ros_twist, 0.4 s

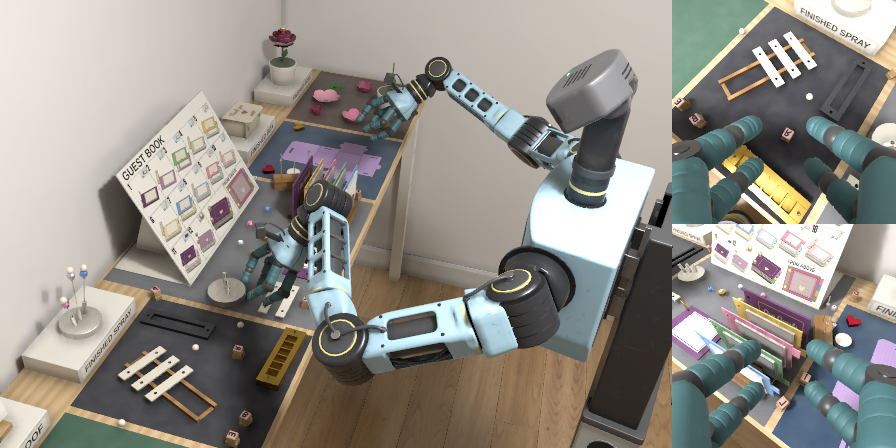R 645 -416 210, 57 57 -59, 71 -71 0, 33, tips 19 -24 131, 19 24 131, -19 24 131, -19 -24 131. L 563 208 181, 41 45 -79, 74 -67 0, 32, tips 19 24 131, 19 -24 131, -19 -24 131, -19 24 131. Base. Camera -61 1120 1147, 37 -72 -59, -88 -48 4

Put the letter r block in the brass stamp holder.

right_twist: {linear: {x: 0.000, y: 0.000, z: 0.000}, angular: {x: 0.00, y: 0.00, z: 0.00}}
right_gripper: {position: 0.032}
right_thumb: {thumb_x: 0.000, thumb_y: 0.000, thumb_z: 0.000}
right_index: {index_x: 0.000, index_y: 0.000, index_z: 0.000}
right_middle: {middle_x: 0.000, middle_y: 0.000, middle_z: 0.000}
right_ring: {ring_x: 0.000, ring_y: 0.000, ring_z: 0.000}
left_twist: {linear: {x: 0.027, y: 0.012, z: -0.046}, angular: {x: -0.06, y: 0.09, z: -0.72}}
left_gripper: {position: 0.032}
left_thumb: {thumb_x: 0.000, thumb_y: 0.000, thumb_z: 0.000}
left_index: {index_x: 0.000, index_y: 0.000, index_z: 0.000}
left_middle: {middle_x: 0.000, middle_y: 0.000, middle_z: 0.000}
left_ring: {ring_x: 0.000, ring_y: 0.000, ring_z: 0.000}
cmd_vel: {linear: {x: 0.000, y: 0.000}, angular: {z: 0.000}}
